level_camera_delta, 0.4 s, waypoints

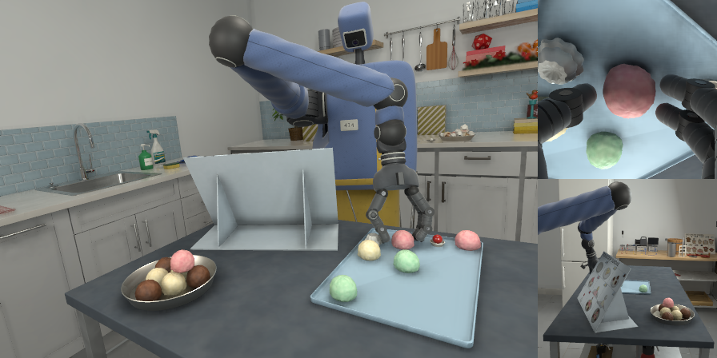R 307 333 767, -2 95 -30, 100 -1 -7, 59, tips 0 -41 176, 15 40 178, -15 40 178. Camera 371, -2 20 98, 100 9 0

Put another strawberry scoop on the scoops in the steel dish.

R499502500500499500497t500504500i500495500m500496500
